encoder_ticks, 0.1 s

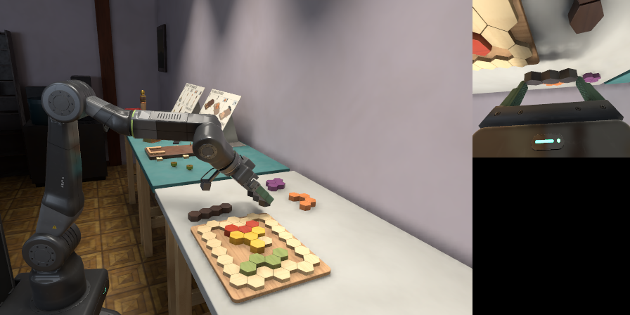R joints 5 20 72 22 47 -32, 660 -49 890, 67 22 -71, -31 95 0, 100. Torso joints 136. Camera 470 -857 1245, 14 95 -29, 99 -14 3
2102,2274,2873,2297,2584,1687,100,136

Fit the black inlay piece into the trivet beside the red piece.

2171,2244,2900,2346,2616,1607,90,136
